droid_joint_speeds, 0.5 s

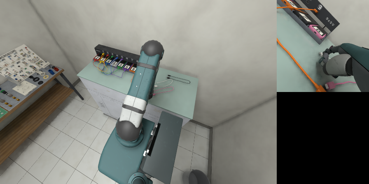R joints 86 50 133 -58 0, 104 -469 -5, 2 -30 -95, 6 -95 30, 0, tips 33 78 95, 28 113 120, 5 40 64. Torso joints 863. Base. Head -66 55. Camera -31 107 784, 23 -52 -82, -91 -41 0

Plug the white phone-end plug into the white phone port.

[-0.02, -0.40, 0.17, 0.23, 0.00, 1.00, 0.000, 0.000, 0.000, 0.000, 0.003, -0.001, 0.000, 0.000, 0.000, 0.000, 0.000, 0.000, 0.000, 0.00, 0.00]
